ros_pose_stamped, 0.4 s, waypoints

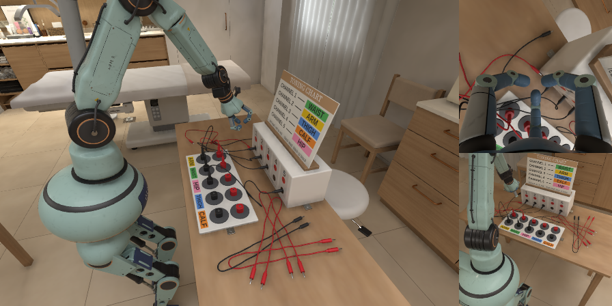R 492 171 127, 45 11 -89, 34 -94 5, 21, tips 0 -18 133, 16 9 133, -16 10 133. Base. Camera 232 -704 612, 18 80 -57, 97 -24 -2
pose: {position: {x: 0.4921, y: 0.1710, z: 0.1272}, orientation: {x: -0.956, y: -0.173, z: -0.236, w: 0.015}}
gripper: {position: 0.0211}
thumb: {thumb_x: 0.0000, thumb_y: -0.0184, thumb_z: 0.1328}
index: {index_x: 0.0160, index_y: 0.0094, index_z: 0.1329}
middle: {middle_x: -0.0160, middle_y: 0.0096, middle_z: 0.1330}
base: {forward: 0.0000, left: 0.0000, turn_left: 0.000}

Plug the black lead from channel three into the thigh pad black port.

pose: {position: {x: 0.5593, y: 0.2170, z: 0.0765}, orientation: {x: -0.981, y: -0.068, z: -0.164, w: -0.073}}
thumb: {thumb_x: 0.0000, thumb_y: -0.0186, thumb_z: 0.1321}
index: {index_x: 0.0159, index_y: 0.0095, index_z: 0.1330}
middle: {middle_x: -0.0165, middle_y: 0.0102, middle_z: 0.1323}
base: {forward: 0.0003, left: 0.0000, turn_left: 0.000}
